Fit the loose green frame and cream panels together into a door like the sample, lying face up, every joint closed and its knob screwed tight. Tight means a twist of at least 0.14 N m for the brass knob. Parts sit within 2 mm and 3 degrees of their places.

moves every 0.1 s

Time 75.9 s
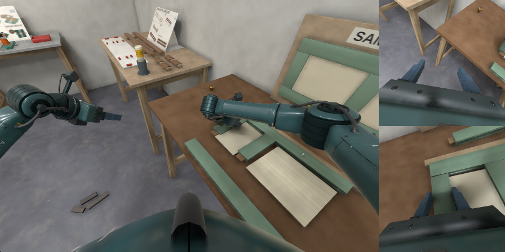C545 R552617376560568542554504416049e575560307 L432591354531571564590500456081e382579258 E500545

hold
hold
hold
R503501501500500499517
hold
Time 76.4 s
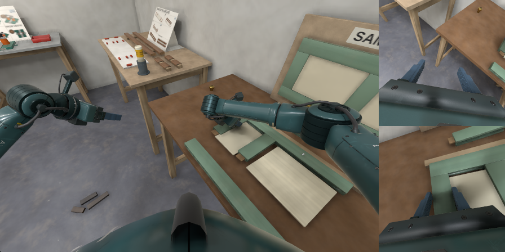C545 R553617376560568542554503416053e575560307 L432591354531571564590500456081e382579258 E500545

hold
hold
hold
hold
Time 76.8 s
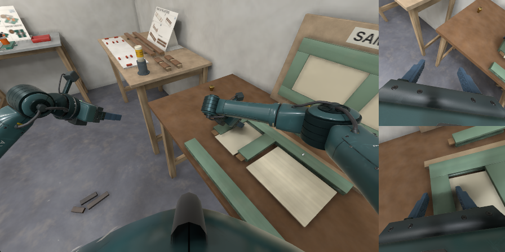C545 R553617377561568542554503416066e575560307 L432591354531571564590500456081e382579258 E500545

R500492500500499500500
R501478500500498500500
R506473501500495501500
R512480502499491501500
